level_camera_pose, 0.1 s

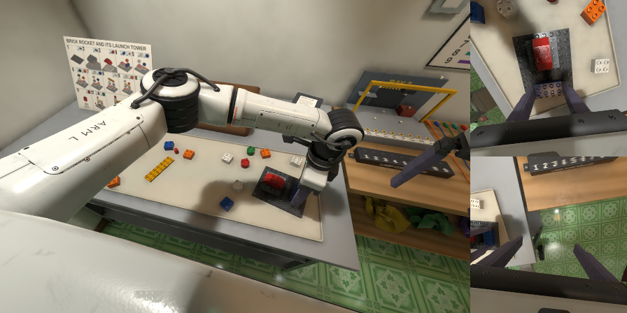R 430 332 156, 0 100 0, 85 0 -52, 128. L 196 468 231, 1 100 0, 46 0 89, 63. Base. Head 14 52. Camera 500, 0 78 62, 100 0 0
R608583289500600500585500448128 L549617308501600500546500589063 B500500500 E500500

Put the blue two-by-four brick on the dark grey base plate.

L549621307500600500546500589053
